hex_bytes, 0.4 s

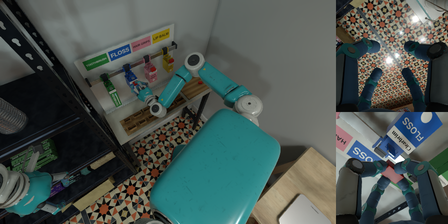R -167 669 584, -60 -1 80, -80 -3 -60, 22, tips 0 -17 121, 13 0 120, 0 18 122, -12 0 119. L -289 459 26, -1 100 0, 66 0 75, 48, tips 0 31 123, 30 0 124, 0 -30 124, -30 0 124. Base. Camera 976, 1 86 52, 100 -1 0

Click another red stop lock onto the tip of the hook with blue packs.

8477A8912800800800F0580080C7F78008008008007FD7F07FF8008108008008008008008009E9800800800800800800800800800800800800800800800
